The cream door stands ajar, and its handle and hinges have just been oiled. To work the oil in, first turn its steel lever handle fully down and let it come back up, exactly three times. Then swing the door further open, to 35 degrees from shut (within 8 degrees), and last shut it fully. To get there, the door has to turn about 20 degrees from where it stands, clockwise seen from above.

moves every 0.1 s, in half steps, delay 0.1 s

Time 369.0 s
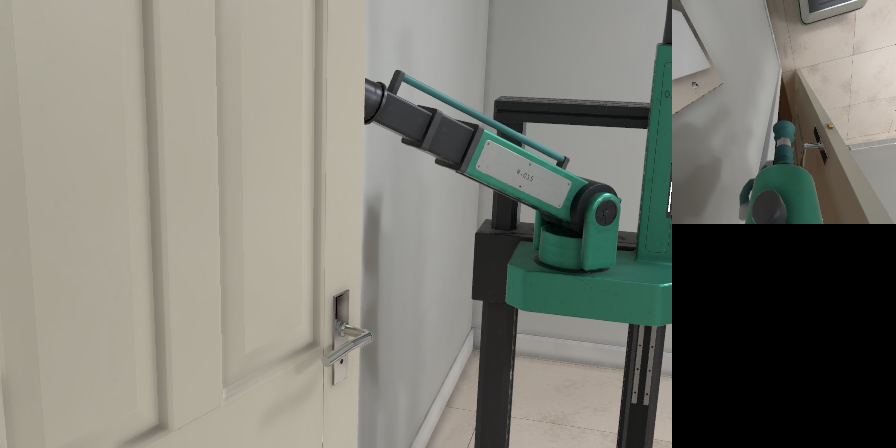C515 R496585642500600500595500468040e517548652

hold
R507502493501500501500
R518504484503498503500
R536506465506496508500
R554510447509494514500
R566514428513494518500
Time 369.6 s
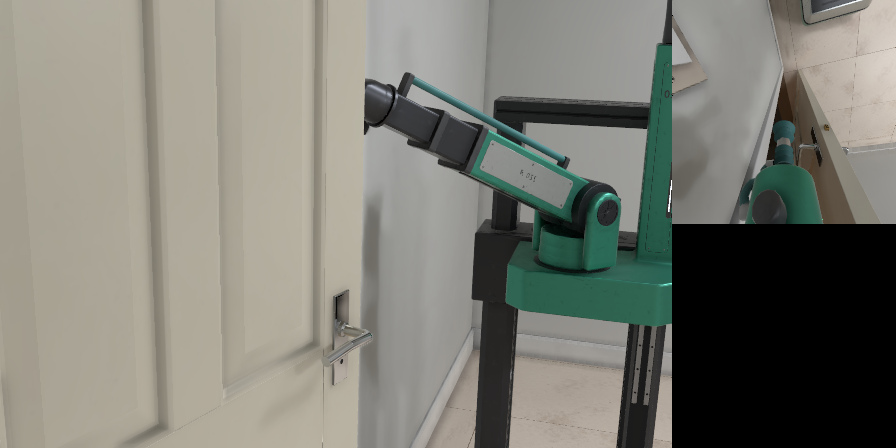C515 R503587636494600504595507471040e525549645

R566518422515492519500
R562520415515492519500
R558520411515492519500
R552520408517492522500
R546520406519490524500
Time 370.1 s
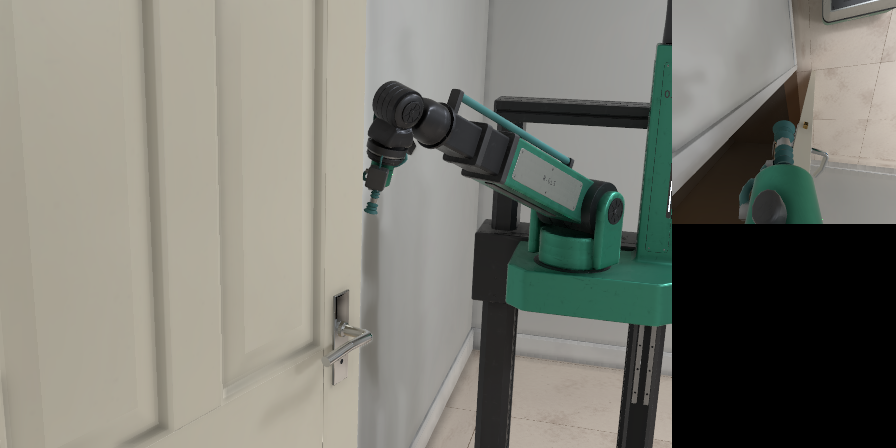C515 R519592614475595517594528480040e547556621

R539522402519490524500
R530524399520490522500
R520526398522490524500
R512528395525490526500
R504528401525490526500
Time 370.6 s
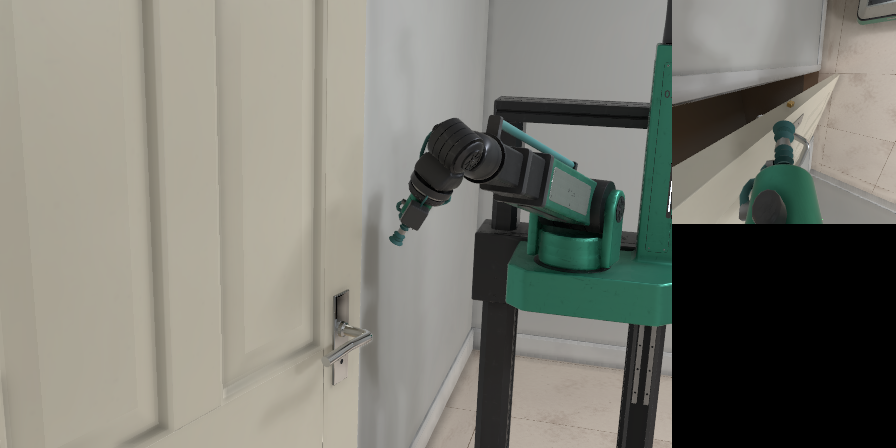C515 R526598587453582532586551496040e561566592

R494528405526490525500
R485526408526492525500
R478526416526492525500
R471526423527492523500
R465526430527492523500
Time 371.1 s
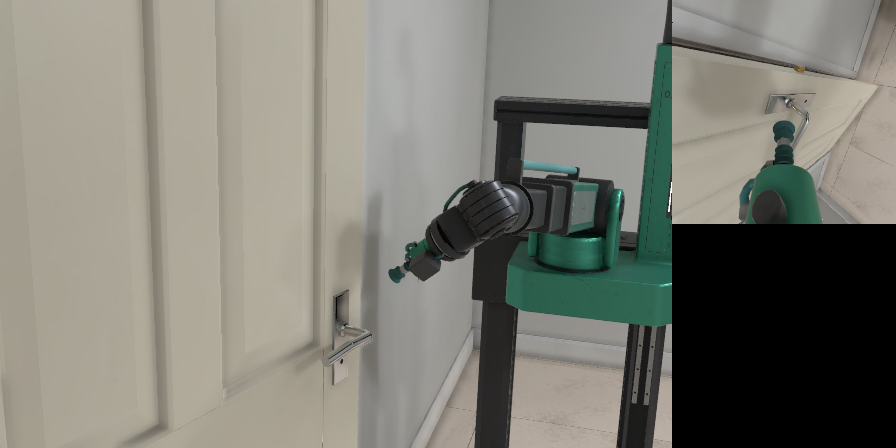C515 R522605564433560545572567517040e565581565

R459526439527494523500
R454526447529494525500
R450524457529494525500
R448522467529496522500
R447520480529496522500
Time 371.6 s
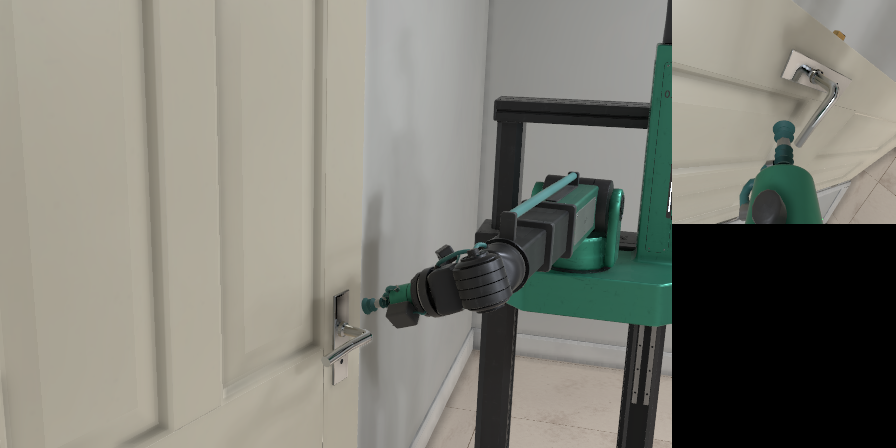C515 R510612551421531553555574539040e558598548

R445520488530496523500
R448518500529498522500
R453514508524500521500
R466510512519498515500
R478508512513498510500
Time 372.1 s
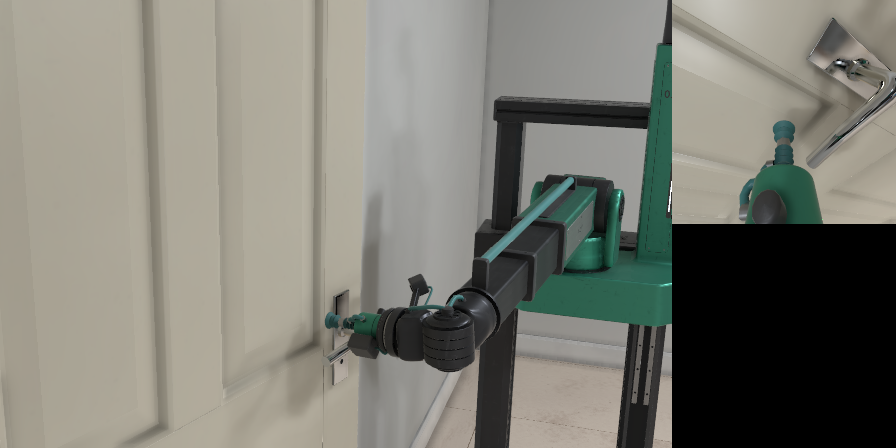C515 R498616551417504556541571557040e549613546

R487504507506500506500
hold
hold
hold
R497510503
R492522506
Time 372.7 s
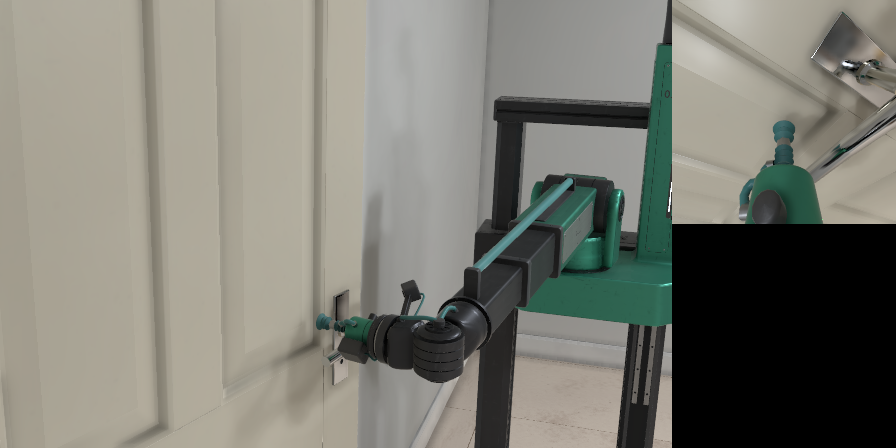C515 R496617552417500556539571559040e547616547

R489538506
R490550504
R496558502
R500560503
R504564507
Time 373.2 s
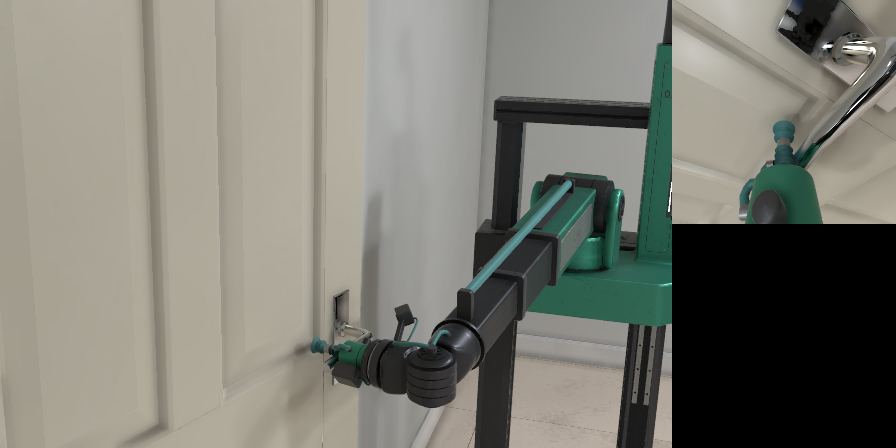C515 R494629553417500556539571558040e546626548

R506562511
R509554514
R509546514
R507534513
R507522510
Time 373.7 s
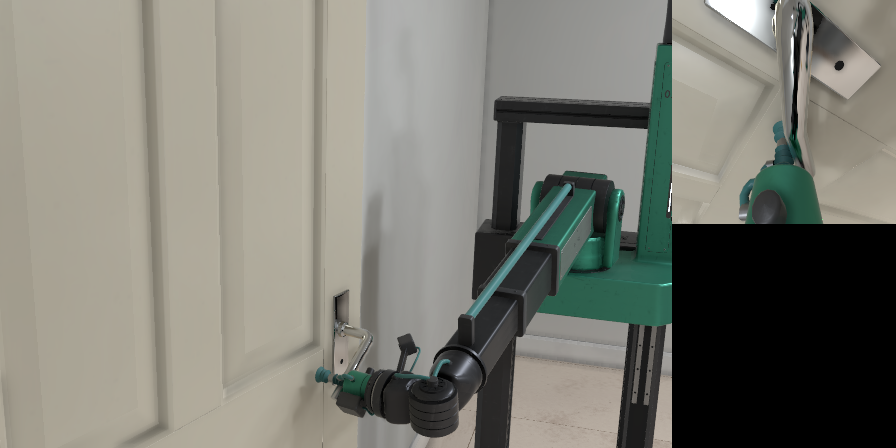C515 R496640556417501556540571558040e547636550

R506516508
R504516507501498501500
hold
hold
R500502500
R496486493
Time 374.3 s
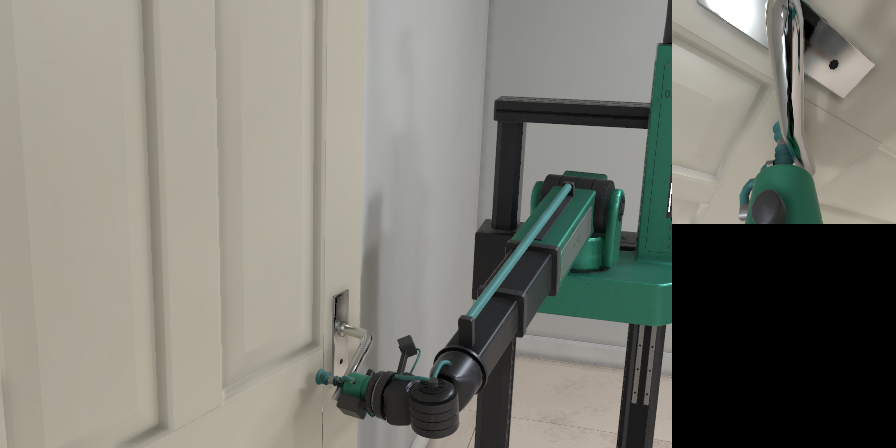C515 R496640556417502556541571557040e547635550

R491460486
R491444486503498503500
R496442493
R499448499
R500464503
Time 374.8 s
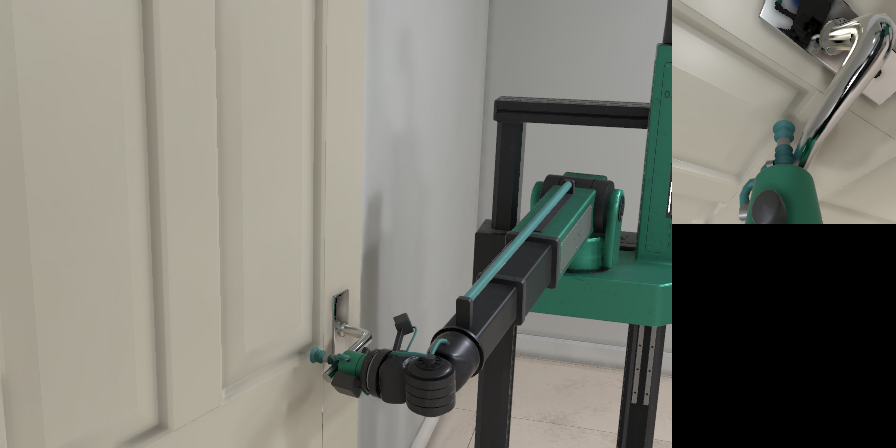C515 R494628552417501556540571558040e546625547

R502474504
R503480506
R504488504
R500514500
R499544499
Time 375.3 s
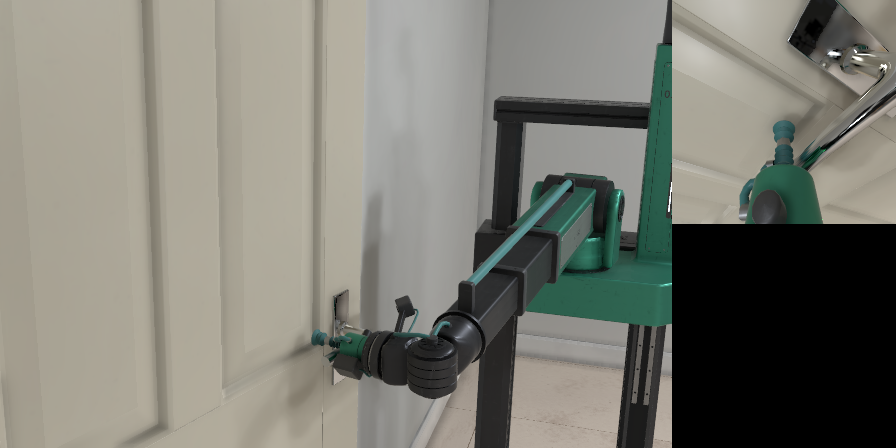C515 R494624553417500555539571559040e546622548

R501568501
R506578508
R510572515
R512556520
R509536514
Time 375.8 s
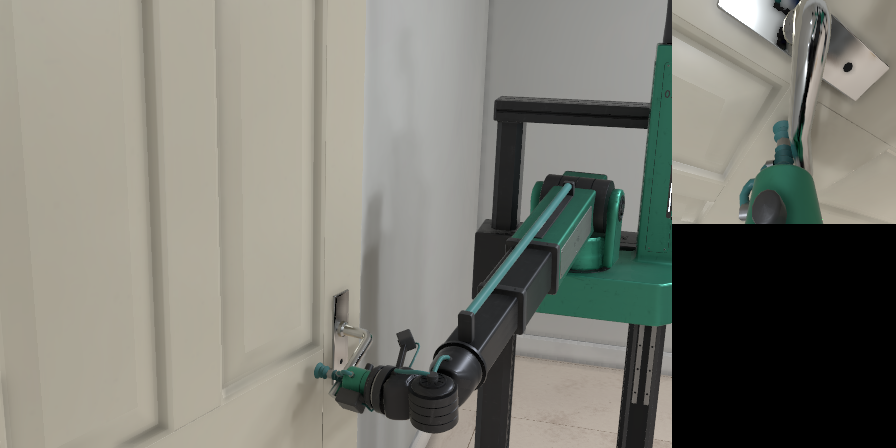C515 R496639556417501555539571559040e548635551

R504520507
R500506500
R494490492
R490462485
R490444485
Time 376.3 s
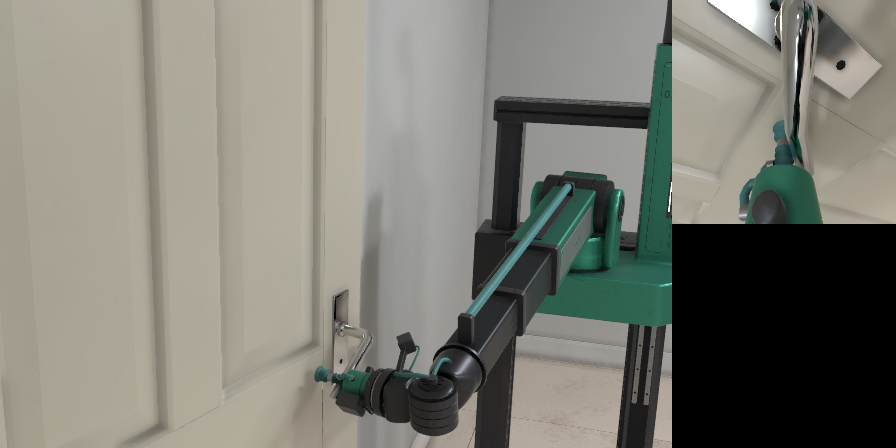C515 R495636554417501555540571558040e547632549

R494444492
R499450499
R501464501
R503474503
R503482506
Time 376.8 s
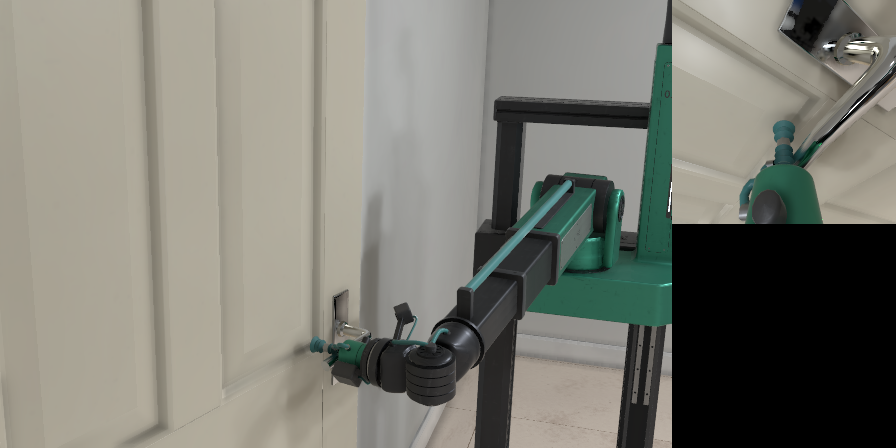C515 R494625553417501555540571558040e546622548

R503488506
R500512500
R498544496
R501568501
R506578508
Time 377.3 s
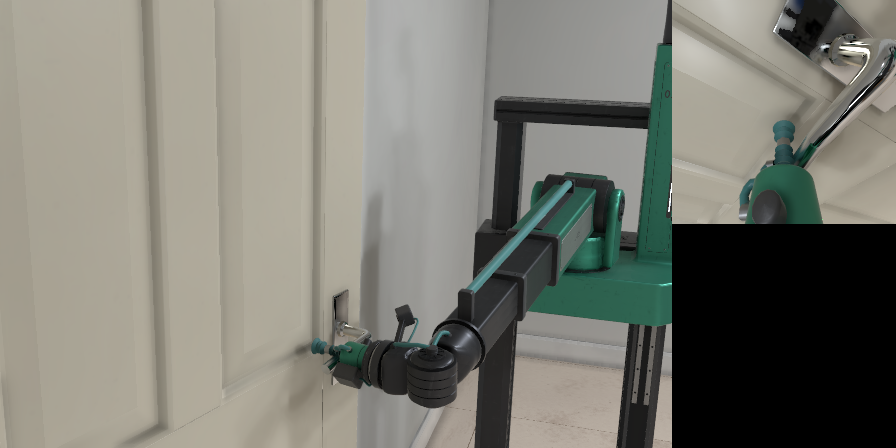C515 R494628553417500555539571559040e546624548

R510572515
R512556517
R509538514
R504520507
R500506500
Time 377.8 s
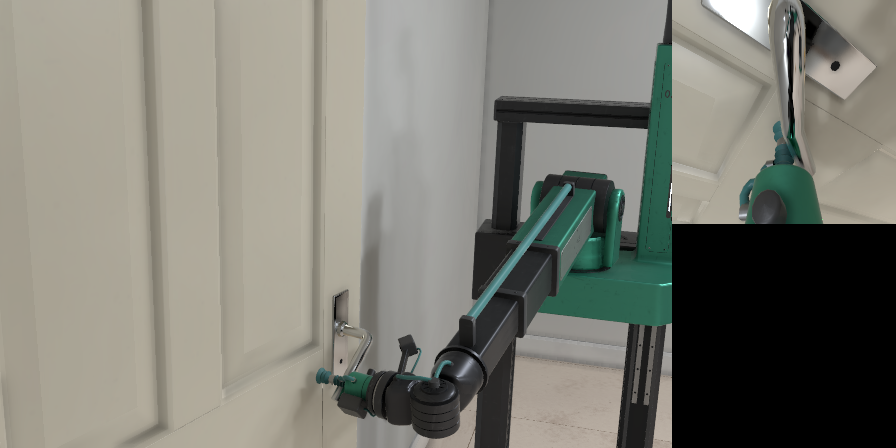C515 R496640556417501555540571558040e548635551

R494490492
R490462485
R490444485
R494444492
R499452499
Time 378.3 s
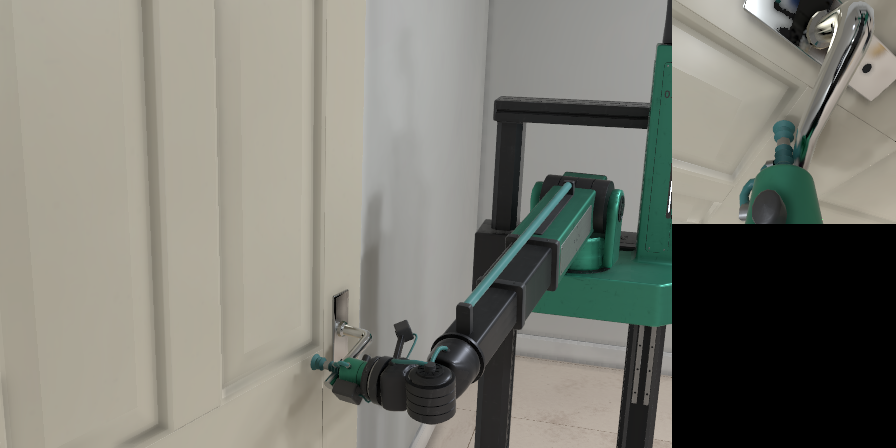C515 R494630552417501556540571558040e546627547

R502466504
R502474504
R503480506
R503484503
R501488501
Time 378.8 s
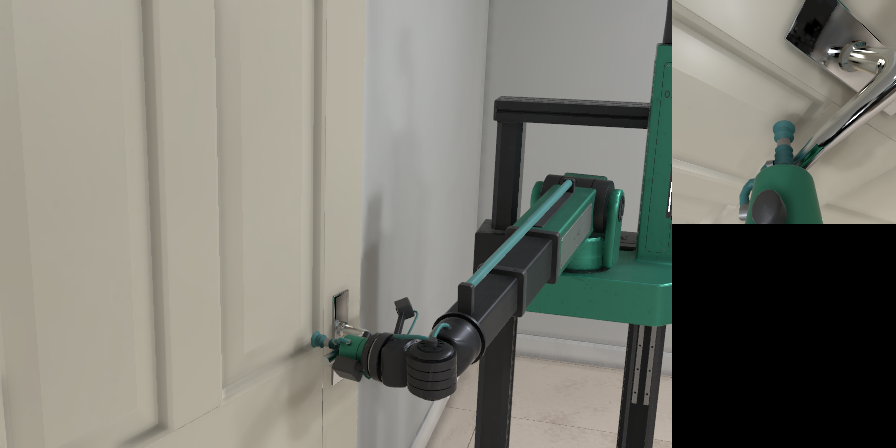C515 R494623553417500555539571559040e546621548

hold
hold
hold
R503482503
R507464507
R517444517
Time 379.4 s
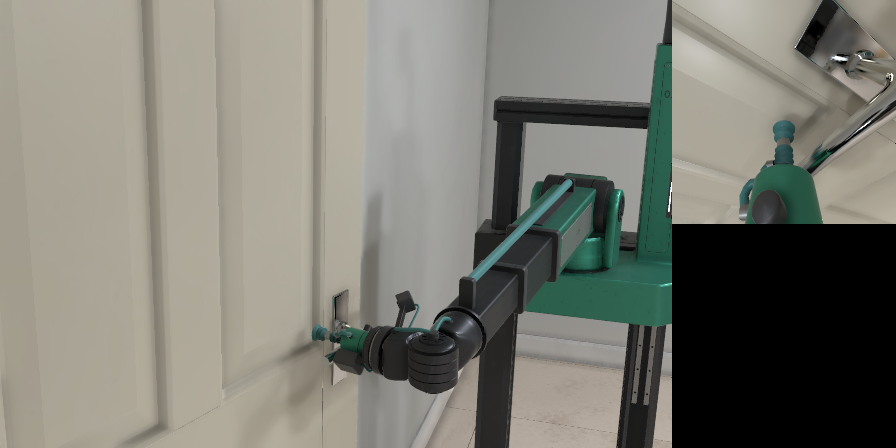C515 R495619554417500555539571559040e547617549

R527436526
R536438540
R535444550500500500460
R522458552
R507468551
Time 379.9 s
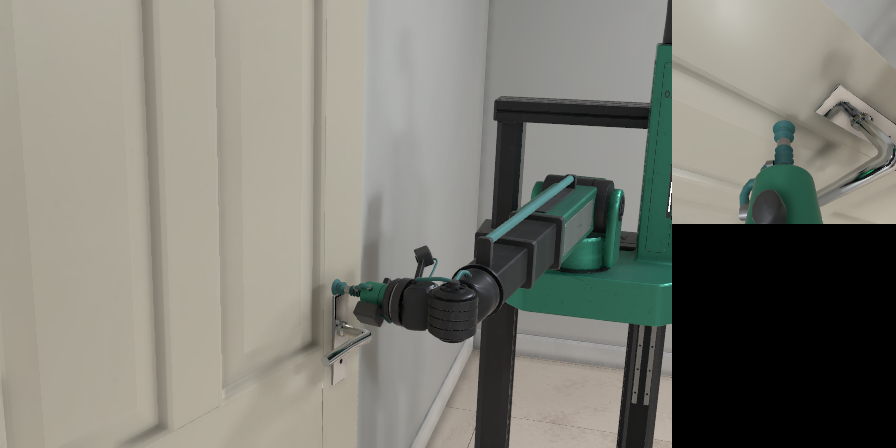C515 R502604564417500555539571559040e554604560

R495482543
R486490529
R483496517
R486500512
hold
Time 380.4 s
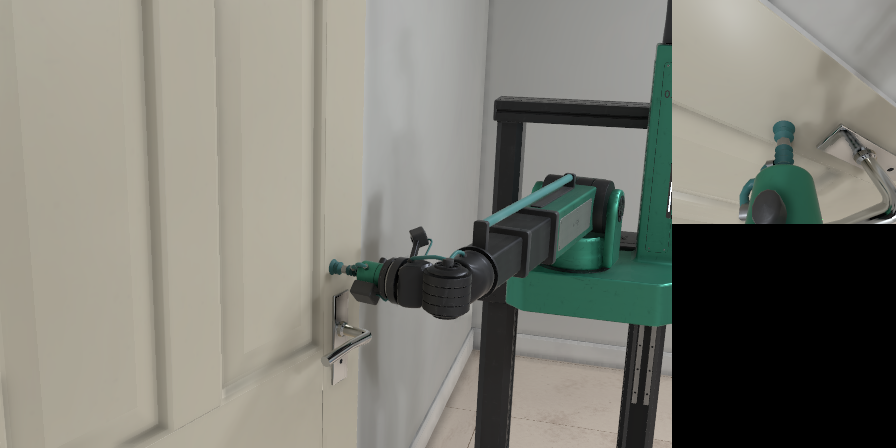C515 R500602571416500555539571559000e552602567

hold
hold
hold
R506500497
R513500493500502500500
R527500484500504500500
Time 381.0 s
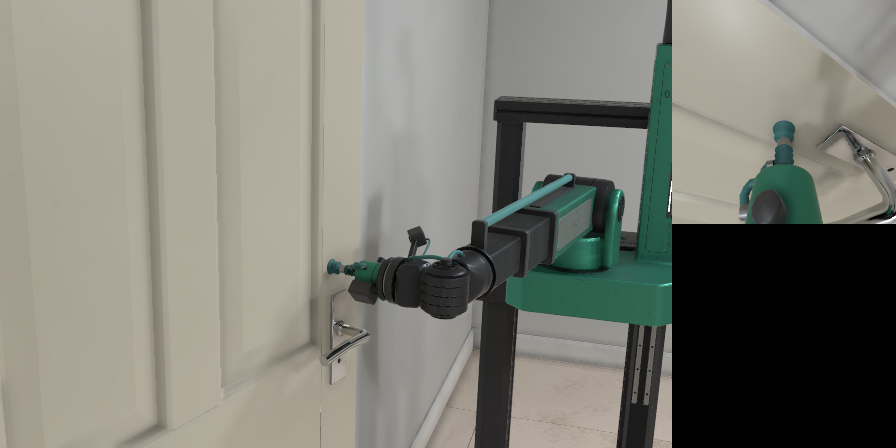C515 R500602571417500555539571559000e553602566

R539500474500504500500
R553500462500506500500
R563500452500506500500
R571500443
R572500436500502500500
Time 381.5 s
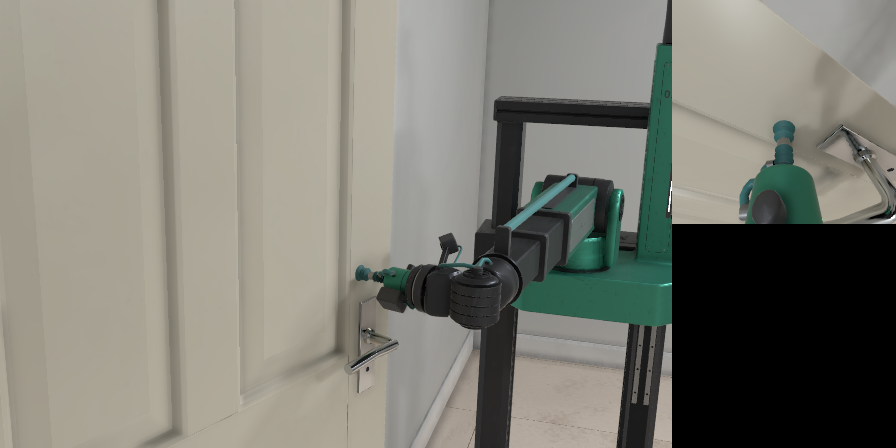C515 R514602561420500560542571557000e563602555

R574500432
R571500429
R568500426
R564500428500496500500
R558500431
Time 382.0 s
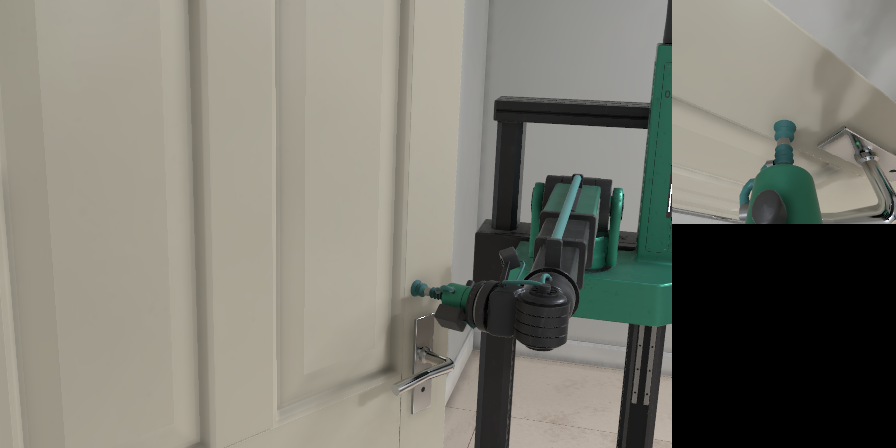C515 R533602543420500560543571556000e579602537

R552500434500494500500
R540500444
R530500454501494499500
R519500471
R511500483
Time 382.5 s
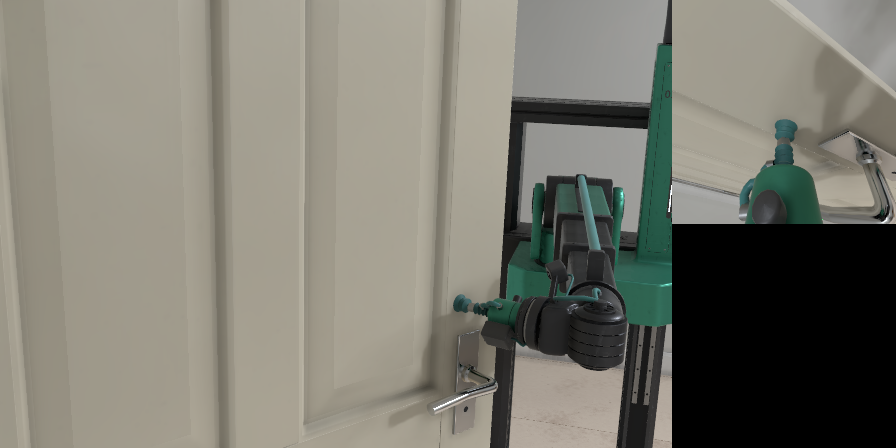C515 R544602529419500558541571557000e588602525

hold
hold
hold
hold
R499500499
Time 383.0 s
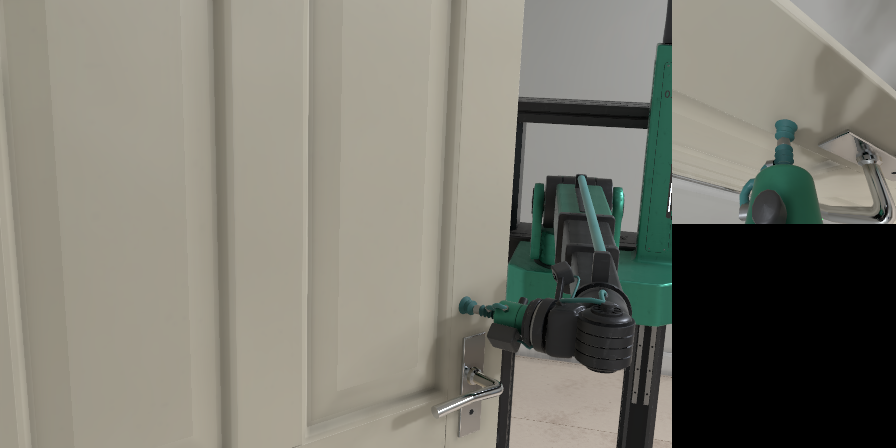C515 R544602528419500558541571557000e589602525

hold
R497500500
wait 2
R493500504500498500500
R488500513
R477500527500500500500
R467500540
R453500558500502500500
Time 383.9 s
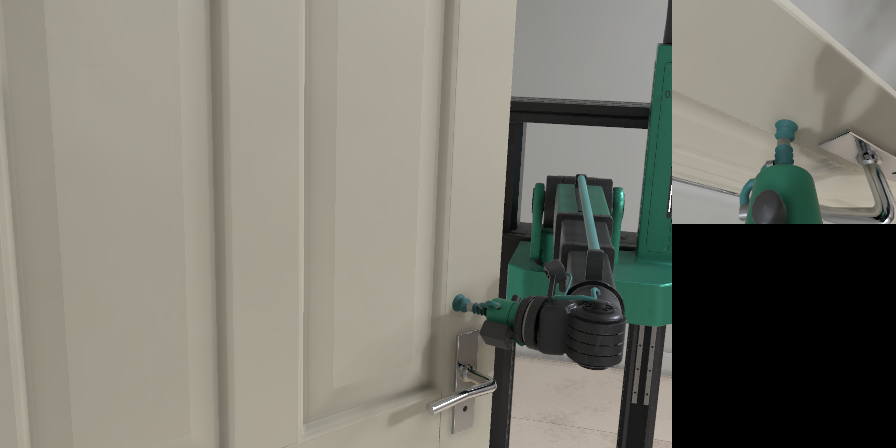C515 R540602533419500558541571558000e586602529

R444500571500504500500
R431500581
R425500581
R421500579
R420500575
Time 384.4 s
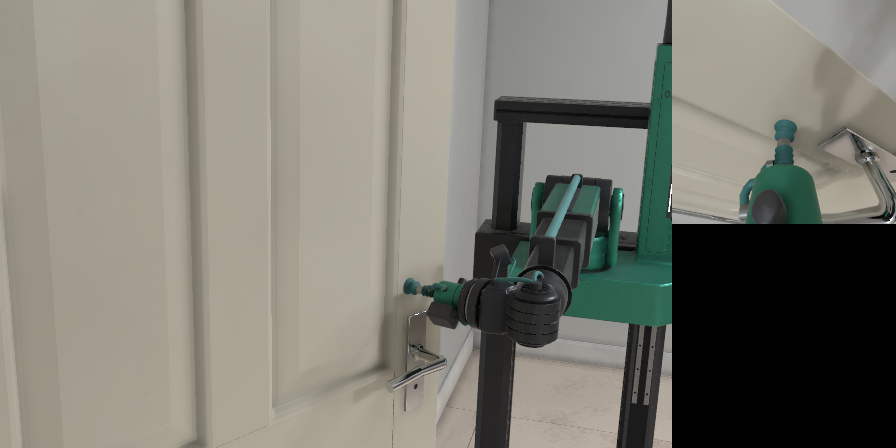C515 R523602553419500559542571557000e570602548

R418500571500498500500
R417500570500496500500
R412500568500492500500
R411500564500490500500
R408500559499488501500
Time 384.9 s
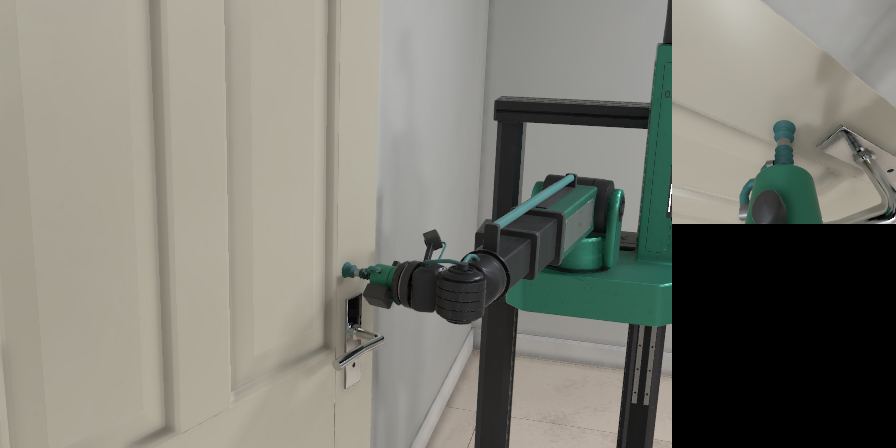C515 R500602571416500554539570560000e553602566

R406500557499484501500
R404500554500482500500
R405500550500484500500
R410500544500486500500
R422500536500486500500
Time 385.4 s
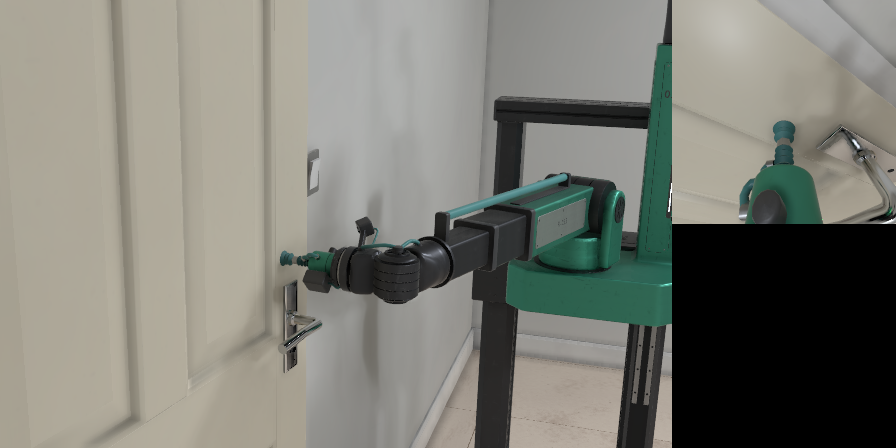C515 R476602584409500542529571564000e535602584

R436500527500488500500
R450500521500492500500
R464500515500494500500
R473500510500496500500
R479500508500496500500
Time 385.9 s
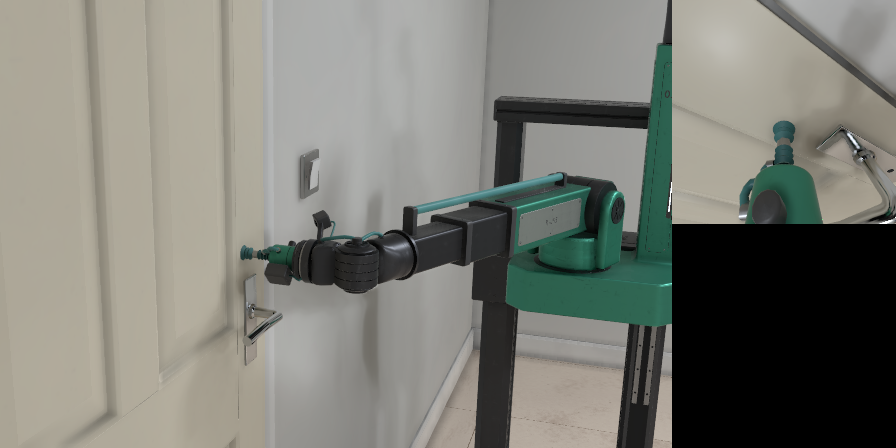C515 R463602589406500534524571567000e525602591

R478500509
R469500509500496500500
R462500514
R459500514499496499500
R462500514499496499500
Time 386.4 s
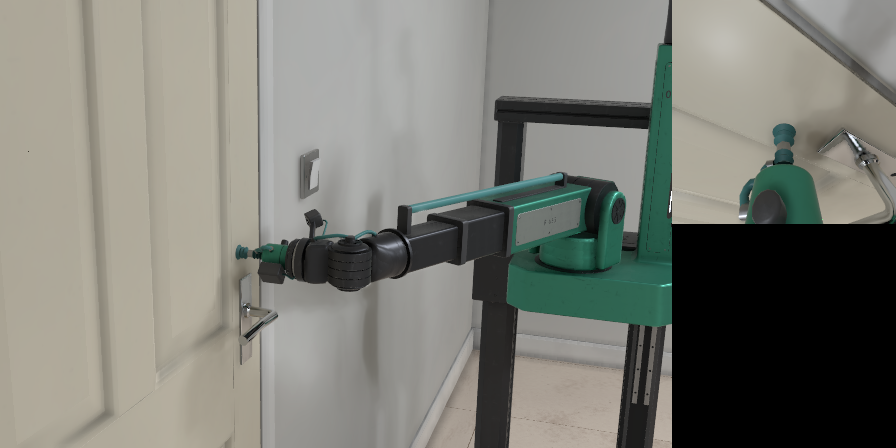C515 R459602591405500531522571567000e522602594

R466500512
R473500510500498500500
R473500510
hold
hold
R482500507499500499530
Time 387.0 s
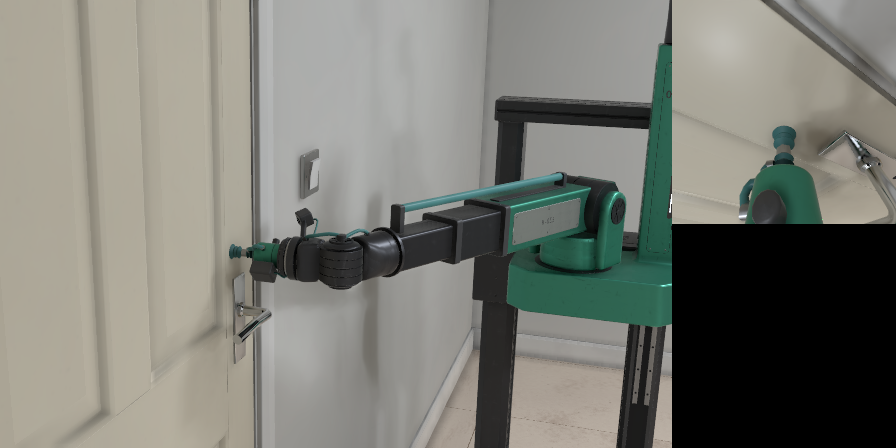C515 R457602591404499530521571568000e520602595

R489500506
R503500500
R521500495
R544500486500498500500
R562500479
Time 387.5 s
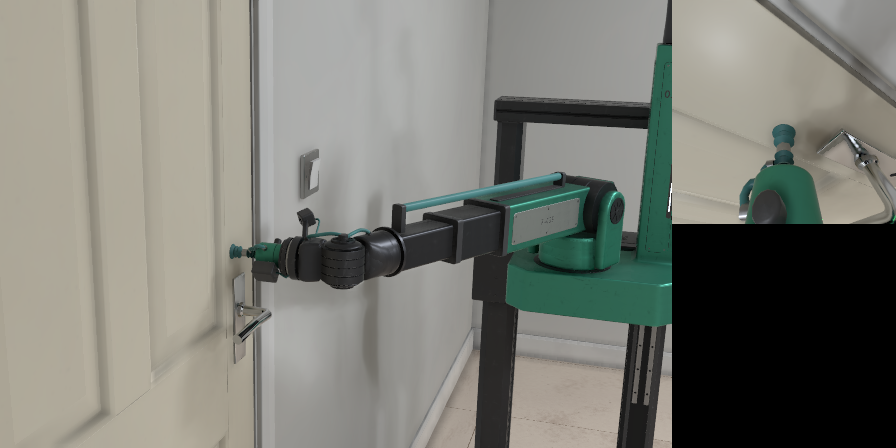C515 R460602592405500530521571567040e524602595

R576500470
R580500471
R580500471
R573500476
R553500485
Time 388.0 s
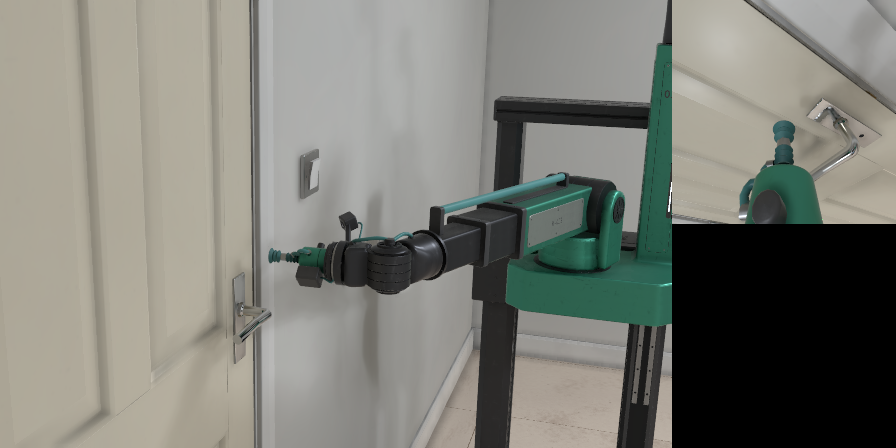C515 R479602584404500529520571568040e542602590

R534498491
R514498497
R503500500
hold
hold
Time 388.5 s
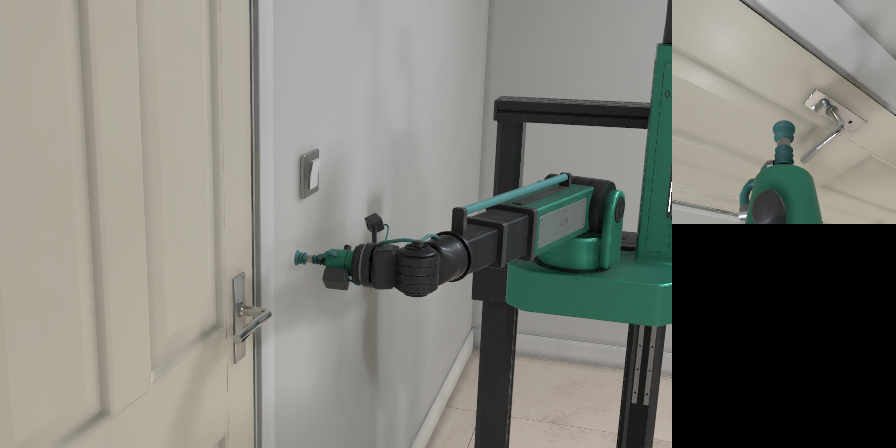C515 R486602583404500529521571568040e546602589

hold
hold
hold
hold
hold
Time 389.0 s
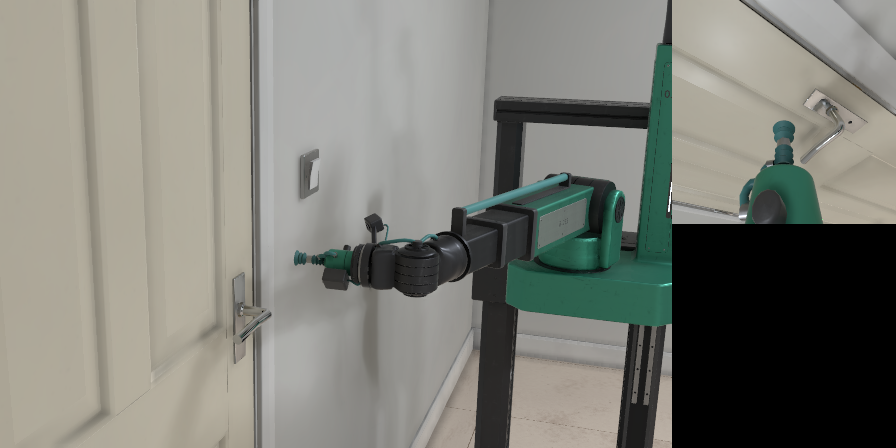C515 R486602583404500529521571568040e546602589

hold
hold
hold
hold
hold
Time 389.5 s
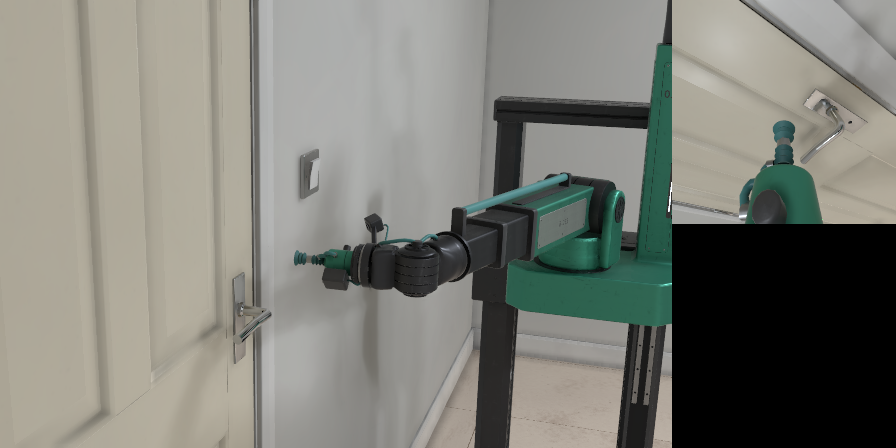C515 R486602583404500529521571568040e546602589

done
